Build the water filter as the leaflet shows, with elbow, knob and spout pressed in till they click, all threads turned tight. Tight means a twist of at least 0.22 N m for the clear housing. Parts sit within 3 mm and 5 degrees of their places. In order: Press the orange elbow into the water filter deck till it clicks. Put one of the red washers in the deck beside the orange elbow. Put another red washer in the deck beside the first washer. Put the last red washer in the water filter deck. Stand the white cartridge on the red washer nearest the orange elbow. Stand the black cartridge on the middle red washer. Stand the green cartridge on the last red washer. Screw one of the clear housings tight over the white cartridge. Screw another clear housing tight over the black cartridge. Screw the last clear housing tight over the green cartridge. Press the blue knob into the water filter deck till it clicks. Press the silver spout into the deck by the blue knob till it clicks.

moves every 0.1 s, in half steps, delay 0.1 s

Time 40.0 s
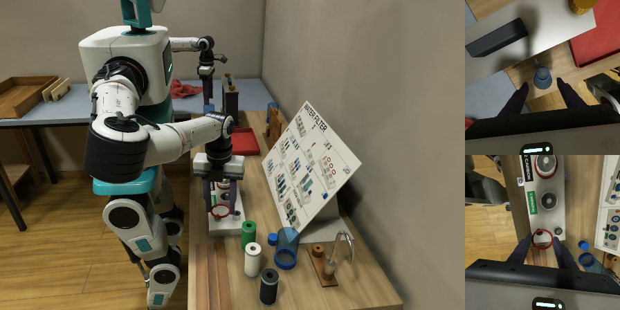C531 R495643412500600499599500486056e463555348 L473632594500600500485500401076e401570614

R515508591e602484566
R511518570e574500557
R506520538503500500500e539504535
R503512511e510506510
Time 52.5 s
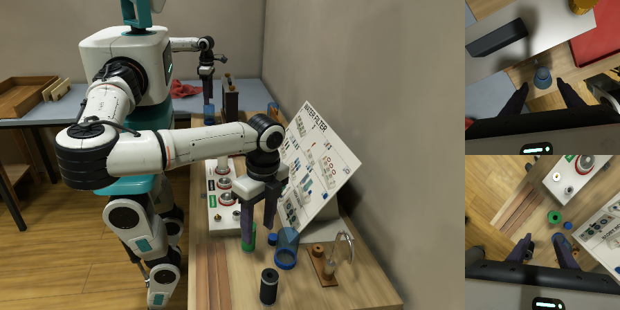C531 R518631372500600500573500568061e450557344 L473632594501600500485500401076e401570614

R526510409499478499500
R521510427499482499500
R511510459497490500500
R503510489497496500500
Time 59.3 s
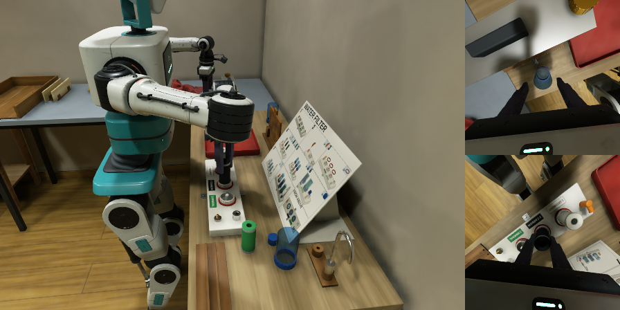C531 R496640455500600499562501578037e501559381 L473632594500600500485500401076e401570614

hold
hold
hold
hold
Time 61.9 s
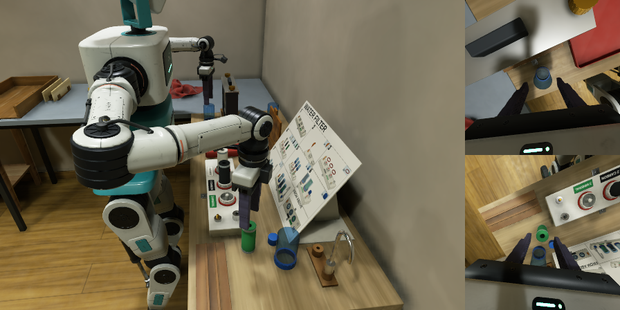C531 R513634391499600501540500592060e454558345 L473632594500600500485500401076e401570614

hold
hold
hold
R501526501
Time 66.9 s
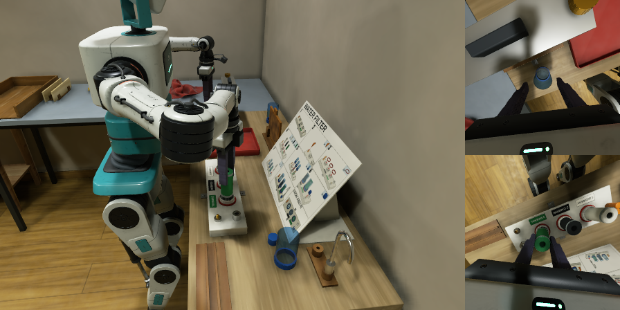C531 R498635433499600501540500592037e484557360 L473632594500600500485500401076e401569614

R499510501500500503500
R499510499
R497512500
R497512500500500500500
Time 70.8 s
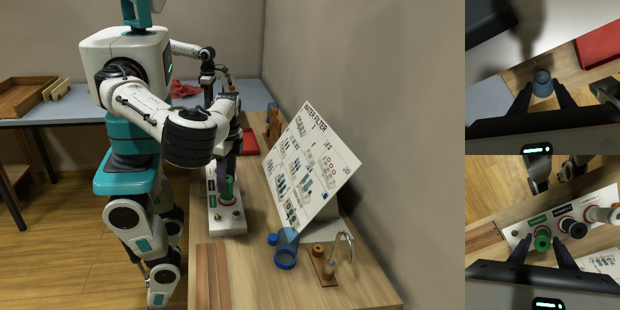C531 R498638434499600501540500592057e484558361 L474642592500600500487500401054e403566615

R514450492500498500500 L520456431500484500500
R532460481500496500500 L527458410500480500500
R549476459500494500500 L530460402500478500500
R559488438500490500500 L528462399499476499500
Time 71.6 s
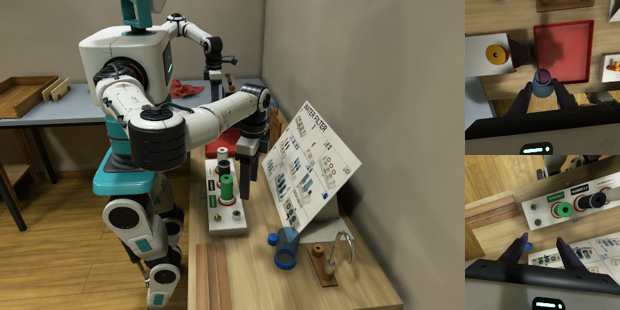C531 R516629413499600501530500595077e473555353 L484625554500600501519501402054e438549616

R556504419499488499500 L519470393499470499500
R557504421499488499500 L515470391499472499500
R554504418499488499500 L514470393497472500500
R551504418499490499500 L514470393497472500500
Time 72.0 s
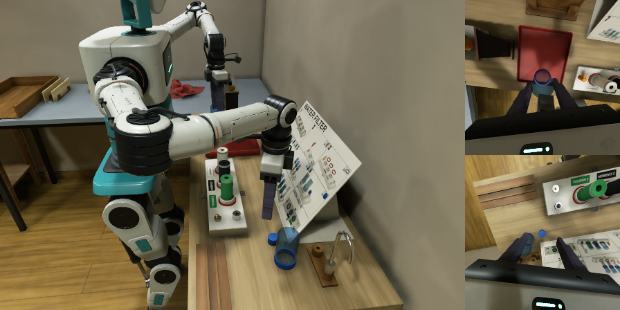C531 R529630393499600501520500598077e468556351 L488618528500600501543501410054e470533598

R547506430499492499500 L515468391497472500500
R539508446499492499500 L514468393497470500500e560458404
R523508469 L514470393499472499500
R507508493 L512472391499474499500
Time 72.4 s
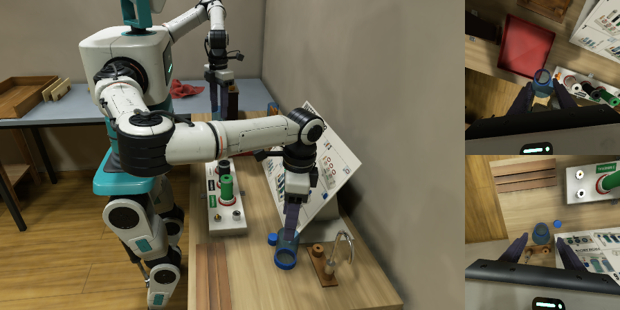C531 R538631381499600501515500599077e470556351 L491611504500600501561501421054e484524576

R501506501 L512478391497474500500
L512488394497476500500
L511502407499478499500
L509514425499480499500
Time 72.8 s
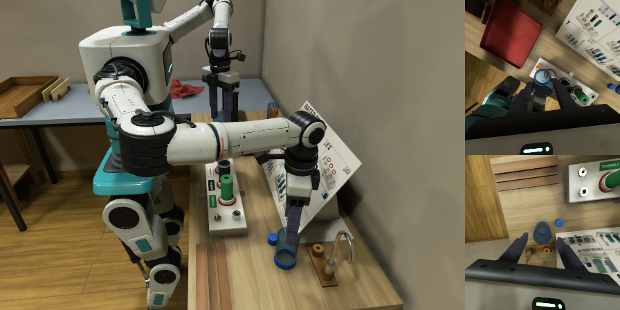C531 R538632381499600500515500599077e470557351 L493609481500600501575501434054e491521553

L507516458
L503512489
hold
hold
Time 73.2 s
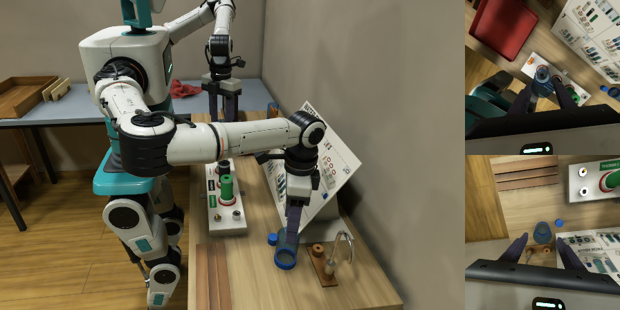C531 R538632381499600500515500599077e470557351 L494611475500600500578500437054e492522547

hold
hold
L503532503501498501500
L504564504
R500502500 L503570503
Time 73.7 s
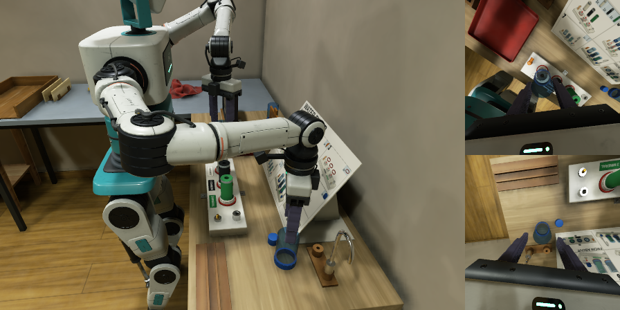C531 R538632381499600500515500599077e470557351 L494616476499600501579501438054e494526547

L501560501
L500550500
L500542500
L500532500
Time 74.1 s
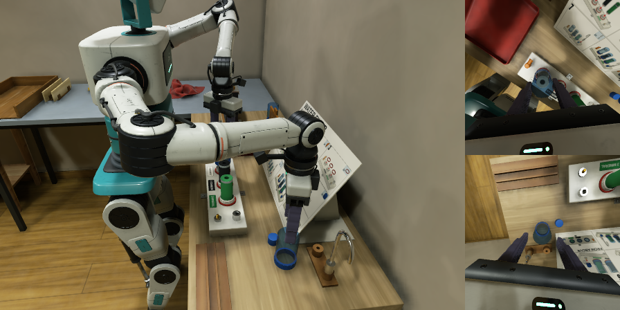C531 R538632381499600500515500599077e470557351 L494628476499600501578501438054e496530545

L500520500
hold
L503504500
hold
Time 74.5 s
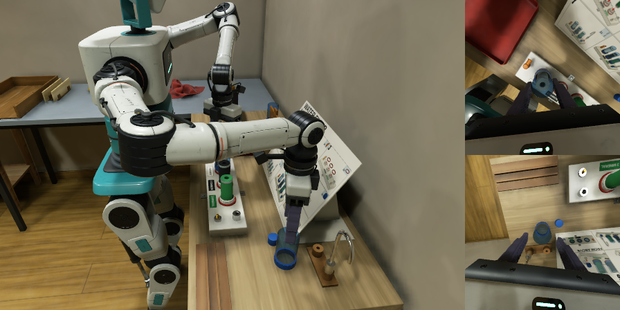C531 R538632381499600500515500599077e470557351 L494632476499600500578501438055e497533544

hold
L501504501500546500500
L501504501500592500500
L501504501500606500500e504514504
L501504501500608500500
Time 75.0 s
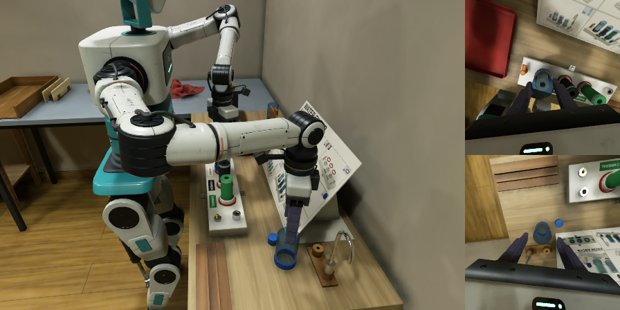C531 R538632381499600500515500599077e470557351 L494633476500600500535501406054e498535545

L501504501500608500500
L501504501500608500500
L503504503500610500500
L501504504500610500500
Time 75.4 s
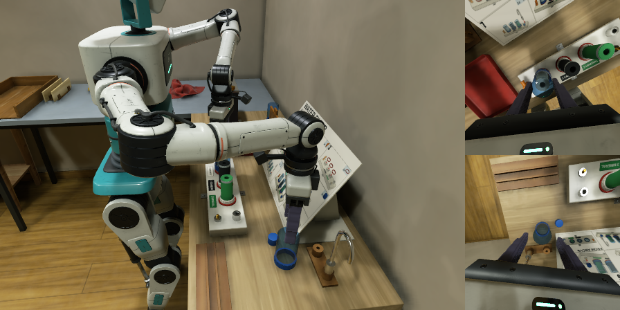C531 R538632381499600500515500599077e470557351 L494633476500600501455501411054e499539546

L501504504500608500500e503512509
L501504504500608500500
L501504504500608500500
L503504506500608500500
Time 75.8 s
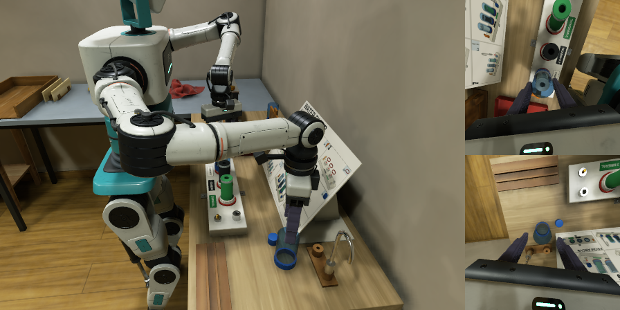C531 R538632381499600500515500599077e470557351 L494633476500600500404501472054e499541546

L504504504500608500500e501508507
L504504504500608500500
L504504504500610500500
L504504504500610500500
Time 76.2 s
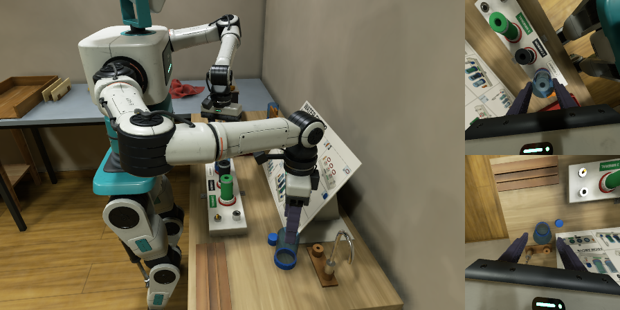C531 R538632381499600500515500599077e470557351 L494633476501600500414501552054e500543547

L506504506500608500500
L506504506500608500500
L507504504500608500500
L506504503500608500500e500504503
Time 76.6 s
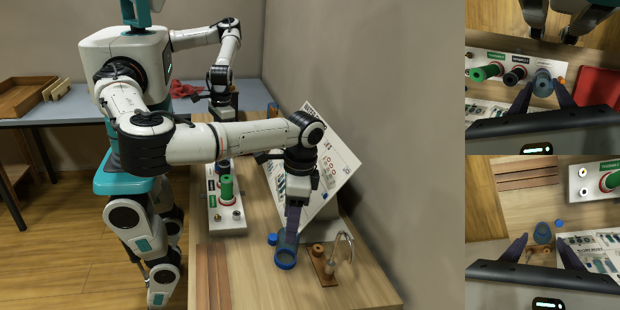C531 R538632381499600500515500599077e470557351 L493633476500600500470501595054e500545548

L506504503500608500500
L506504503500608500500
L506504503500608500500
L507504502500608500500
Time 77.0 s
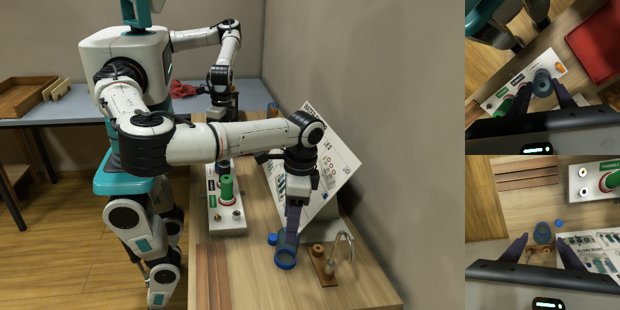C531 R538632381499600500515500599077e470557351 L493633476500600499558501581054e500547549

L507504502500608500500
L506504500500602500512
L506504500500564500500
hold
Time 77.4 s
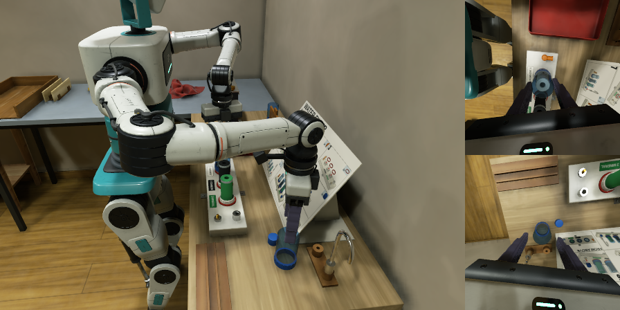C531 R538632381499600500515500599077e470557351 L494633476499600500596501529054e500549549

hold
hold
hold
hold
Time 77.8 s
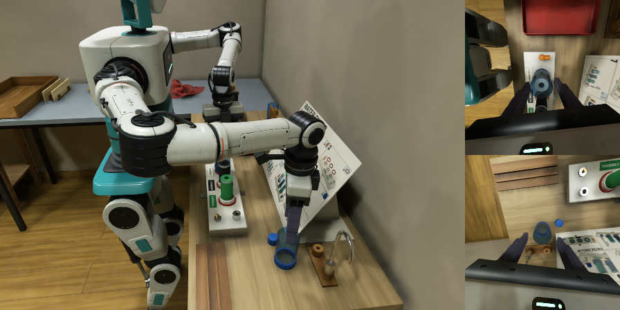C531 R538632381499600500515500599077e470557351 L494634476499600500597501526066e500549549

hold
L500500500
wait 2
L499500501500454500500e499490496
L499500501500408500500
L497500500500394500500
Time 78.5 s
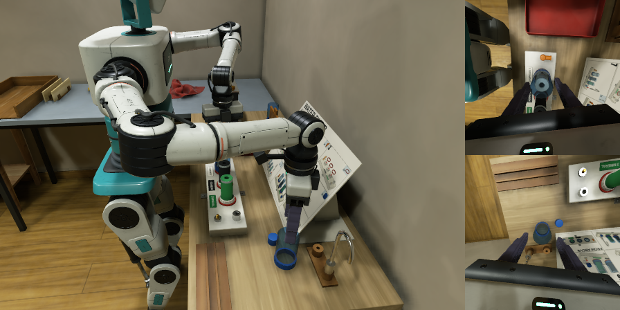C531 R538632381499600500515500599077e470557351 L494634476500600500587500548066e500548549

L500500500500392500500
L500500500500392500500
L500500500500392500500
L500500500500392500500e499488496
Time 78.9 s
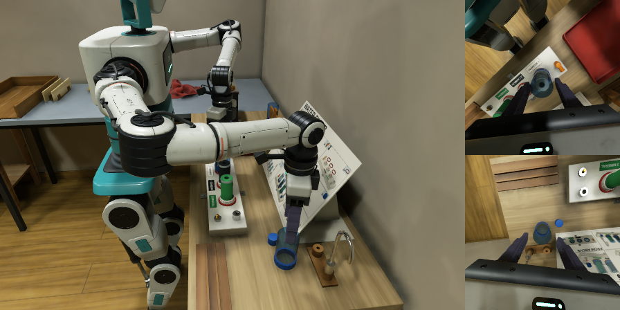C531 R538632381499600500515500599077e470557351 L494634476500600500534500594066e500547549

L500500500500392500500
L500500500499392501500
L500500500499392501500
L500500500500392500500
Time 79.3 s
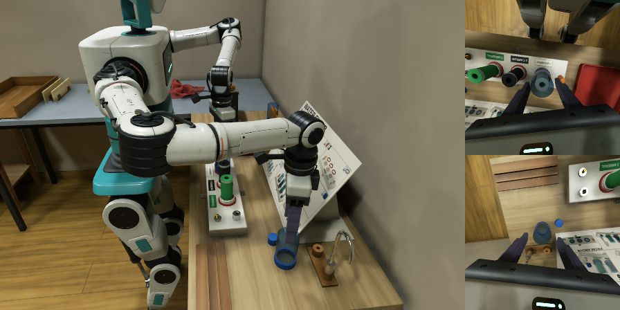C531 R538632381499600500515500599077e470557351 L494634476500600500453501588066e500545548

L500500500500392500500e497484491
L500500500500392500500
L500500500500392500500
L500500500500392500500
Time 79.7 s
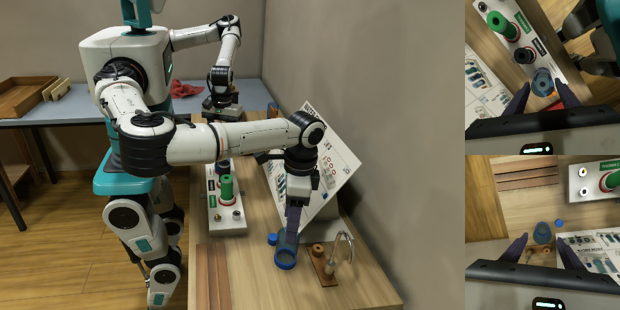C531 R538632381499600500515500599077e470557351 L494634476500600500403500525066e499543547

L500500500500392500500
L500500500500392500500
L500500500500392500500
L500500500500390500500
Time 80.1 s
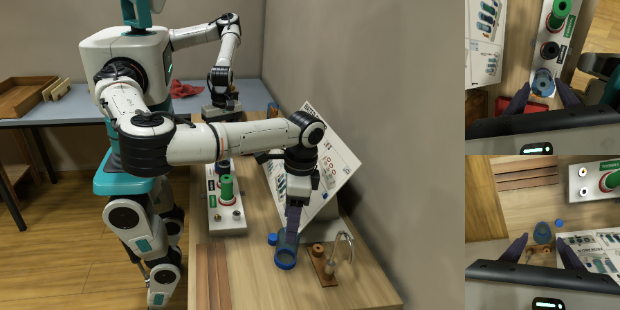C531 R538632381499600500515500599077e470557351 L494634476500600500422500437066e499541547

L500500500500390500500e496480493
L500500500500392500500
L500500500500392500500
L500500500500392500500
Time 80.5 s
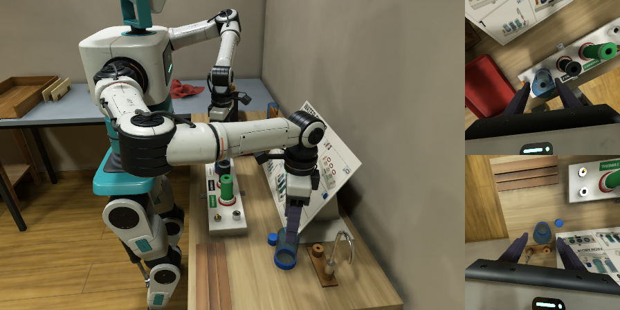C531 R538632381499600500515500599077e470557351 L494634476500600500485500401066e498538545

L500500500500400500500
L500500500500438500500
hold
hold
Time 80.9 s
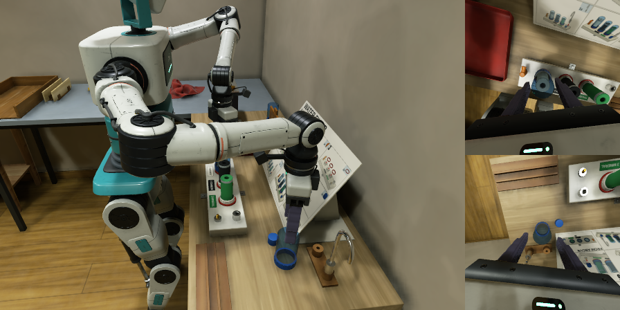C531 R538632381499600500515500599077e470557351 L494634476500600500551500414066e498535545

L500500500500500500482
hold
hold
hold
hold
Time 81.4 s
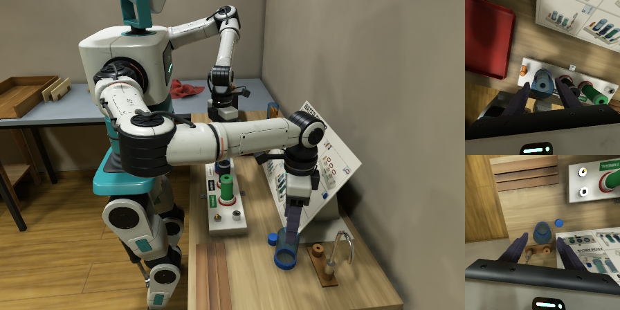C531 R538632381499600500515500599077e470557351 L494634476500600500552500414057e498535545

hold
hold
L499500501500500500492
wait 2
L499500501500546500500
L499500501500594500500
